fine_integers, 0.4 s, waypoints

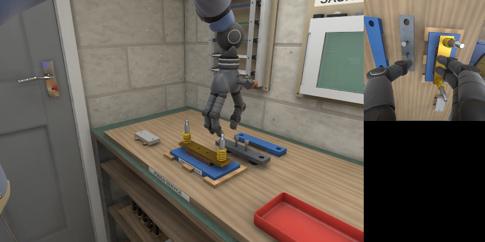R 795 71 900, -2 -1 -100, -94 -34 2, 57, tips 0 -40 177, 15 39 178, -15 39 178. Camera 450 -556 1170, 29 90 -34, 95 -32 -2
79527,7102,90005,25563,-17892,-149,5675,0,-4029,17655,1517,3898,17785,-1517,3893,17813

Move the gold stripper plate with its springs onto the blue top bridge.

73039,7212,88741,25569,-17884,-268,5725,0,-4050,17655,1517,3910,17778,-1517,3907,17807
